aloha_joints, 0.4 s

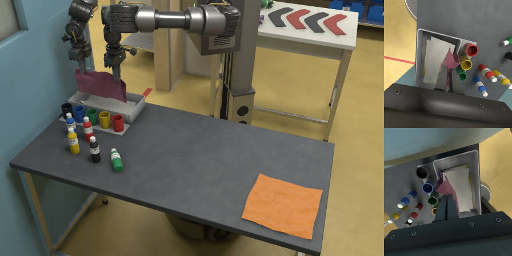R joints 101 -2 -125 65 -62 25 16, 615 -68 222, 0 0 -100, -59 -81 0, 2. L joints 99 4 -109 99 -71 6 149, 475 34 221, 0 0 -100, 59 81 0, 8. Torso joints 865. Base. Camera 610 1635 1142, -23 -76 -61, -96 28 1
[1.723, 0.072, -1.895, 1.735, -1.234, 0.098, 2.595, 0.07, 1.769, -0.034, -2.181, 1.135, -1.077, 0.430, 0.277, 0.02, 0.865, 0.000, 0.000, 0.000]

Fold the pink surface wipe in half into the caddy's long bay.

[1.702, 0.106, -1.942, 1.706, -1.197, 0.081, 2.531, 0.05, 1.715, -0.121, -2.231, 0.972, -1.060, 0.485, 0.233, 0.00, 0.868, 0.000, 0.000, 0.000]
